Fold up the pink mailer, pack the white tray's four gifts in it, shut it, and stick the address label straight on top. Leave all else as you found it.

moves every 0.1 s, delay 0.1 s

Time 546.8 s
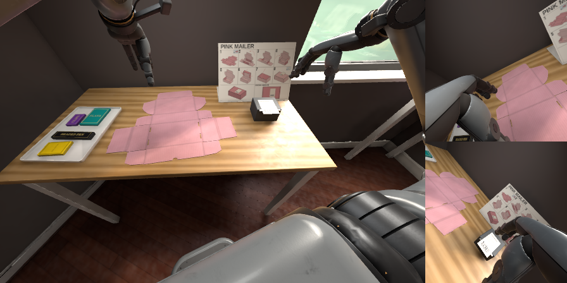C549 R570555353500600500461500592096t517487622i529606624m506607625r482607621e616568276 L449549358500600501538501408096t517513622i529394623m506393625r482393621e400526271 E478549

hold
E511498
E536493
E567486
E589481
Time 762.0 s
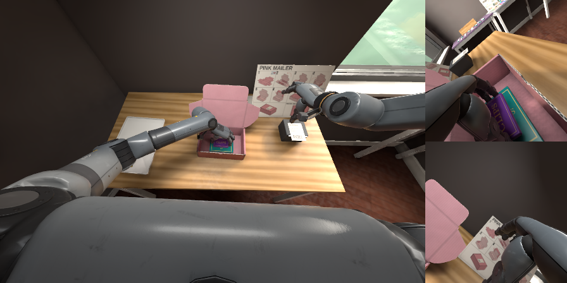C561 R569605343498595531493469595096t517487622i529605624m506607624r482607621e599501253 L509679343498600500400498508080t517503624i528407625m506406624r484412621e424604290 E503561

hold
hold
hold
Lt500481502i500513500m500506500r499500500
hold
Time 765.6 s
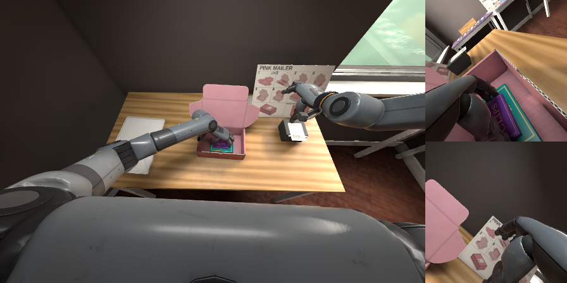C561 R569605343498595531493469595096t517487622i529605624m506607624r482607621e599501253 L509681343498600500400498508083t516506624i528406625m506406625r484412621e425605290 E503561

Lt500501500i500498500m500498500r500497500
Lt500502499i500497499m500496500r500496500
Lt500505499i500496501m500490500r499490500
Lm500490500r499490500
Lt501503499i500495499m500492499r499491500
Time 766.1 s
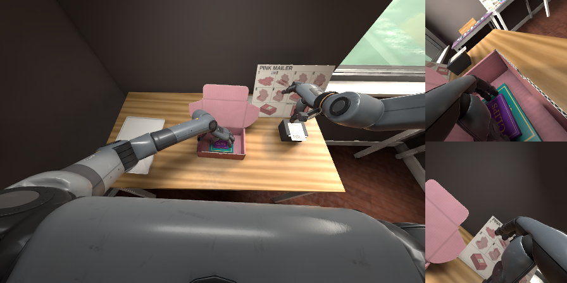C561 R569605343498595531493469595096t517487622i529605624m506607624r482607621e599501253 L509681343498600500400498508094t516509623i528400625m506398625r483403621e425605290 E503561

Lt501500500m500498500
Lm500502500
hold
L500494500
L500486500m500501500
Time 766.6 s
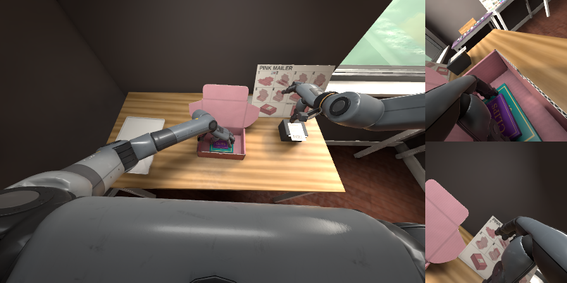C561 R569605343498595531493469595096t517487622i529605624m506607624r482607621e599501253 L509681343498600500400498508096t517510623i528401626m506395624r482397621e425605290 E503561

L500474500
L499462500
L499467500
L500484500
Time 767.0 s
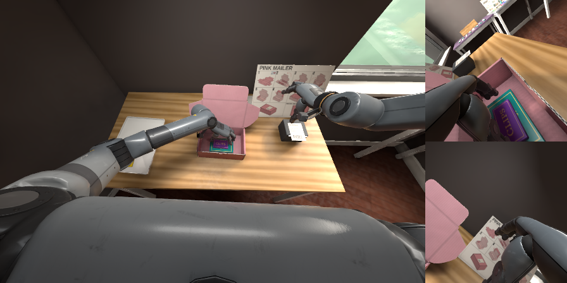C561 R569605343498595531493469595096t517487622i529605624m506607624r482607621e599501253 L509671343499600501400498508095t517510623i528401626m506396624r482397621e421603291 E503561

hold
hold
hold
hold
